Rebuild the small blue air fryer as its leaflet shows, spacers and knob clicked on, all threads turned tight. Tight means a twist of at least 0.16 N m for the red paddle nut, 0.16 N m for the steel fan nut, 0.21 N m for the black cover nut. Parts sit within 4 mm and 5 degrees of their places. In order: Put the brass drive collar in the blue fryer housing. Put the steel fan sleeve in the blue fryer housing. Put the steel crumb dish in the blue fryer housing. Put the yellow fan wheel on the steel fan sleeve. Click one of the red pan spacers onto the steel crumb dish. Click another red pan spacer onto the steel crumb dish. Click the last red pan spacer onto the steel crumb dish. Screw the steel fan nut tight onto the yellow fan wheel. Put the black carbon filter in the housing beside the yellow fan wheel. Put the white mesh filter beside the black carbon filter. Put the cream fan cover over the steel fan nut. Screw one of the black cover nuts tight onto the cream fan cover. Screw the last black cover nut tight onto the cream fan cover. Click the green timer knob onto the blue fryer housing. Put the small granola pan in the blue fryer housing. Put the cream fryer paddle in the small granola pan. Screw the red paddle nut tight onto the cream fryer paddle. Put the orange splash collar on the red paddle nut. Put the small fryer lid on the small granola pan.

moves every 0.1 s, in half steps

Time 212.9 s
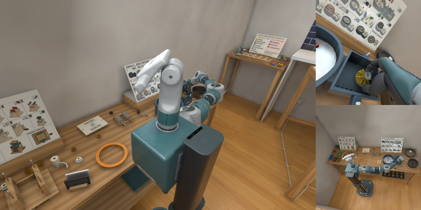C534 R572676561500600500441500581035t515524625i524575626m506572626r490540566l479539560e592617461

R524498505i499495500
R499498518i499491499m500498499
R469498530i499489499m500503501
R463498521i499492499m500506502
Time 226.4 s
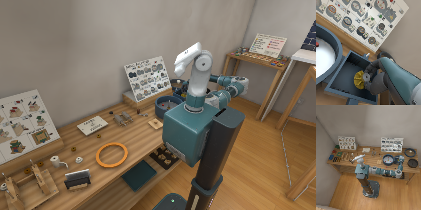C534 R571677563499600500437500578016t511533623i525566626m506560624r490543556l478542551e633613478

Rt516521492i496483494
Rm499497499
hold
Rt509513495i499488496m500498499
Rt502503499i500497499m501500500
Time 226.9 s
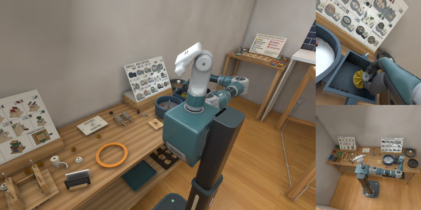C534 R571677563500600500438500578014t514533623i523566626m505558623r490543556l478542551e634613478

Rt500499500i500501500m501501500
Rt500499500i500501500m500502500
Rt501498500i500502500m500502500
Rt502498500i500502500m500502500
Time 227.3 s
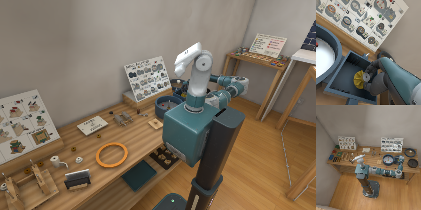C534 R571677563499600500438500578020t512530624i523568626m506561624r490543556l478542551e633613478

Rt503495500i500505500m500507500r500499502l500499501
Rt503494501i500503500m501508501r500497503l500499503
Ri501500500m501509501r500498506l500499503
Rt501498501m500505501r500499504l501499506
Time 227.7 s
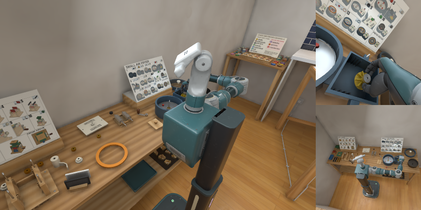C534 R570677562499600500438500578032t515524624i523572626m507569625r490540559l478541553e633613479

R501496497m500501501r500500503l501499505
R501482497t500501500r500500502
R500466496r500500502l500499502
R500448496r500500502
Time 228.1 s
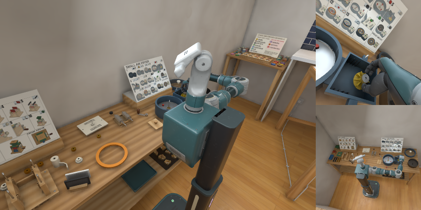C534 R570674562499600500438500578032t515524625i524570626m507570626r490540563l479539558e634613478

R500440496500502500500r500500502l500500501
R498440496r500500502
R498454496r500500502
R499474498
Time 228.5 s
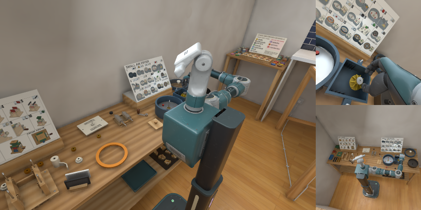C534 R570662562499600500439500579032t515524625i524570626m507570626r490540565l478539559e634612477

hold
hold
R500498496
B500502500
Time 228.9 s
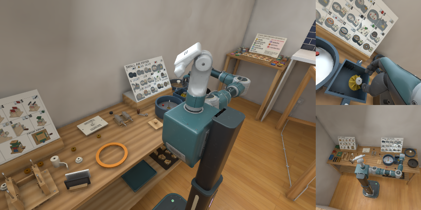C534 R570661562500600499438500579032t515524625i524570626m507570626r490540566l478539559e634612477

B500511500
B501526499
B501541499
B501553499
